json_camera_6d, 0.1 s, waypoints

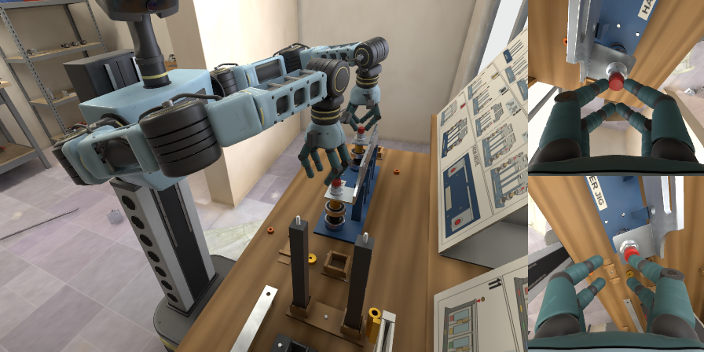R 142 -7 655, 10 83 55, 69 34 -64, 32, tips 18 -24 131, 19 24 131, -19 23 131, -19 -24 131. L 309 -167 885, 12 72 68, -99 2 15, 17, tips 19 17 131, 19 -16 131, -19 -7 127, -19 7 128. Base. Camera 543, -10 -83 -55
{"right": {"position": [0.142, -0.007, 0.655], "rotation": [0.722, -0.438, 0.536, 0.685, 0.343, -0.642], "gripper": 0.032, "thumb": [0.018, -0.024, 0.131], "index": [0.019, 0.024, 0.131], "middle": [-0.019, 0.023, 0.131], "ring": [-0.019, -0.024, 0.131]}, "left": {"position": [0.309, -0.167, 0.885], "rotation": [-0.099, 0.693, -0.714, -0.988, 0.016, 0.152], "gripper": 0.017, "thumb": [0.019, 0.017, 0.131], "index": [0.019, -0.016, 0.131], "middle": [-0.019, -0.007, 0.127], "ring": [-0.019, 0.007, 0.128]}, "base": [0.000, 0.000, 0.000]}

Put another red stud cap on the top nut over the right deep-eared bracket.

{"right": {"position": [0.142, -0.007, 0.655], "rotation": [0.719, -0.435, 0.542, 0.689, 0.342, -0.639], "gripper": 0.033, "thumb": [0.018, -0.025, 0.131], "index": [0.019, 0.025, 0.131], "middle": [-0.019, 0.024, 0.131], "ring": [-0.019, -0.024, 0.131]}, "left": {"position": [0.309, -0.168, 0.885], "rotation": [-0.096, 0.693, -0.715, -0.989, 0.016, 0.148], "gripper": 0.024, "thumb": [0.019, 0.021, 0.131], "index": [0.019, -0.021, 0.131], "middle": [-0.019, -0.011, 0.128], "ring": [-0.019, 0.011, 0.128]}, "base": [0.000, 0.000, 0.000]}
